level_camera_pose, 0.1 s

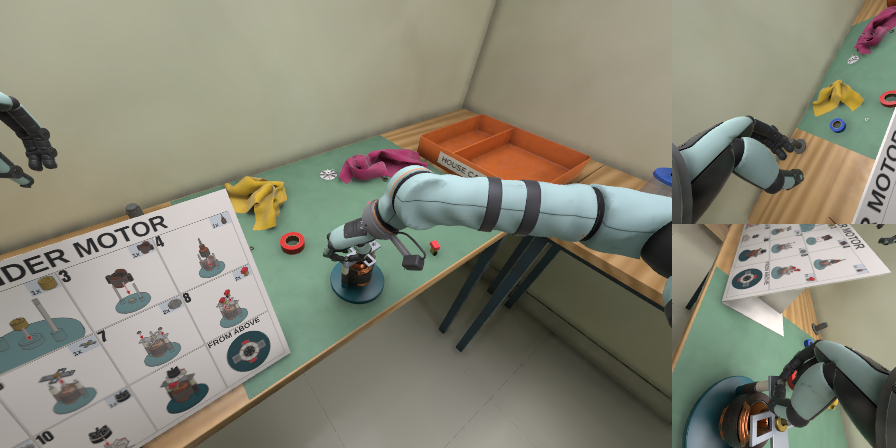R 25 415 341, 2 98 20, -100 0 8, 0, tips 14 28 90, 16 46 91, 5 37 59. L -344 180 276, 0 100 0, 22 0 -98, 23, tips 13 -22 104, 20 -57 105, 5 -57 106. Base. Camera 507, 1 69 73, 100 -2 0
R506604335502598520400500508000t500500500i500500500m500500500 L414545319500600500522500402023t500500500i500500500m500500500 B500500500

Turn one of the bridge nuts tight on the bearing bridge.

R507604335509598518409500542000t501506497i502493496m500500497
